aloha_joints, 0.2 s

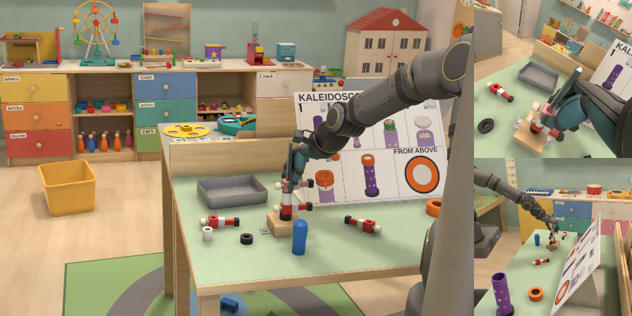R joints 48 24 44 108 -5 16 13, 554 -16 118, 8 33 -94, 97 -23 0, 16, tips 12 24 104, 18 51 106, 4 54 105. Torso joints 442. Base. Camera -361 519 547, 86 -38 -34, -40 -92 3
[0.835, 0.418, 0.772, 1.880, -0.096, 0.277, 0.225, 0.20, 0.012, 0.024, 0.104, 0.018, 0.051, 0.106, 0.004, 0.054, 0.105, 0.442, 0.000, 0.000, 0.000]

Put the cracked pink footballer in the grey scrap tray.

[0.907, 0.338, 0.852, 1.819, -0.034, 0.413, 0.204, 0.02, 0.015, 0.041, 0.099, 0.017, 0.037, 0.101, 0.004, 0.050, 0.103, 0.442, 0.000, 0.000, 0.000]
